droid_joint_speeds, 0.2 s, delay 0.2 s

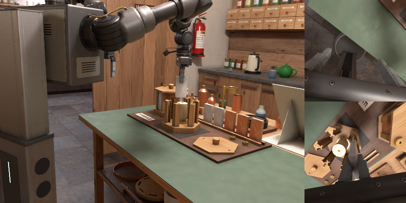R joints 118 31 -127 93 -67 22 24, 567 -303 1047, 0 0 -100, 82 57 0, 14. L joints 126 -4 -104 128 -55 18 -136, 317 -3 1075, 0 0 -100, 0 -100 0, 110. Torso joints 776. Base. Camera -670 -883 1252, 83 50 -23, 52 -85 3

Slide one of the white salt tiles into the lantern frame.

[-0.24, 0.06, 0.16, -0.02, -0.05, -0.20, -0.03, 1.00, 0.00, -0.01, 0.00, 0.00, 0.00, 0.00, 0.00, 0.00, 0.002, 0.000, 0.000, 0.00]
